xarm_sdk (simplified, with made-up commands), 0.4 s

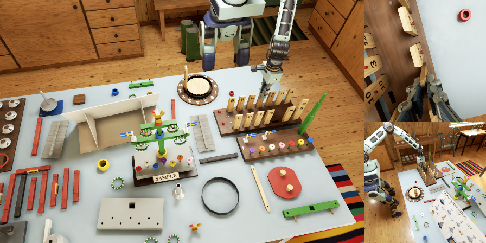R 607 -8 101, 0 0 -100, -100 1 0, 9. Base. Camera 1403 -585 1108, -57 12 -81, 20 98 0
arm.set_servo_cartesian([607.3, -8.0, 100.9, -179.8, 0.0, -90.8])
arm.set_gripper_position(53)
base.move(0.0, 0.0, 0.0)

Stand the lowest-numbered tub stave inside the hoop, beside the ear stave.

arm.set_servo_cartesian([595.3, -8.8, 141.5, -179.7, 0.0, -87.5])
arm.set_gripper_position(1)
base.move(-0.1, 0.0, 0.0)
